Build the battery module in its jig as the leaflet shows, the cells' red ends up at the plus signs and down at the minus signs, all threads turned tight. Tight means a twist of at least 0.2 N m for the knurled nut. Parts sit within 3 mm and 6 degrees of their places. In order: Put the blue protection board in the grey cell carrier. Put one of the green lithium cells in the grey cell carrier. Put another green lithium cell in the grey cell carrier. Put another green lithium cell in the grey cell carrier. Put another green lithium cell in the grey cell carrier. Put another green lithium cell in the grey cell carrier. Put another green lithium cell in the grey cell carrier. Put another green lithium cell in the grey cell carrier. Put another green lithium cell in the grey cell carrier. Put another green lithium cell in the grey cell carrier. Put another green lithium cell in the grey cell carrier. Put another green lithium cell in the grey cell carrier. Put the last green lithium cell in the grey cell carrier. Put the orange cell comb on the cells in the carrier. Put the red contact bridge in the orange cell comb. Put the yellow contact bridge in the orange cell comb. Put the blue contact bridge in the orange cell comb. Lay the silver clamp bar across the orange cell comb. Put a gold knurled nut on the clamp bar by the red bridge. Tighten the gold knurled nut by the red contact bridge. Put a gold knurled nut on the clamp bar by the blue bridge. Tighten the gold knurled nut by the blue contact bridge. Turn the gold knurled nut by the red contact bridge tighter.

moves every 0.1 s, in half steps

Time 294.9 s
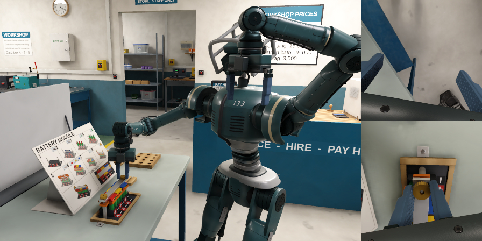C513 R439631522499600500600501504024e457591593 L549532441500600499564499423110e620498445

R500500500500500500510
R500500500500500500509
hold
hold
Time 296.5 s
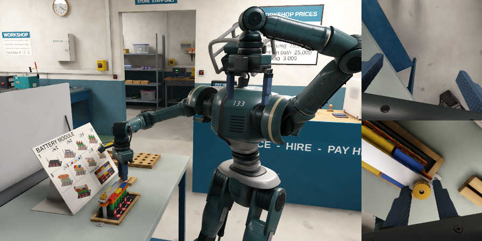C513 R439631522500600501433500574033e454583595 L549532441500600499564499423110e621498445

R500498500499380502500
R500500500499380502500
R500500500500380500500
R500500500502378501500
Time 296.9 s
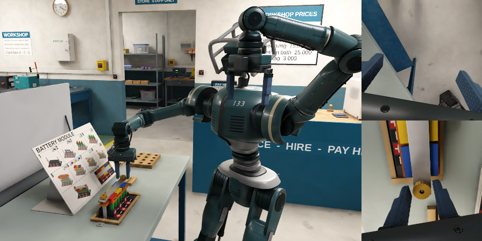C513 R439631522500600500400500494033e453581596 L549532441500600499564499423110e620498445

R500500500502380501500
R500500500500380500500
R500500500500378500500
R500500500499380502500
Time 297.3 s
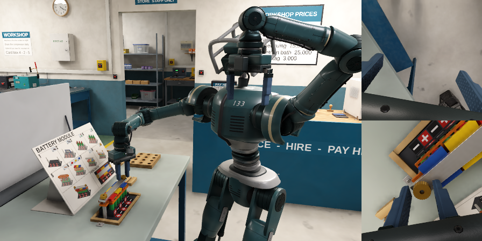C513 R439631522500600500442500418033e453579596 L549532441500600499564499423110e620498445

R500500500501378503500
R500500500502380501500
R500500500502380501500
R500500500500378500500
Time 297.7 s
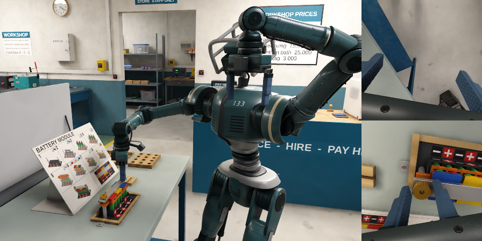C513 R439631522500600500528500404033e452577596 L549532441500600499564499423110e621498445

R500500500500378500500
R500500500502380501500
R500500500501386503467
R501500498500430500500
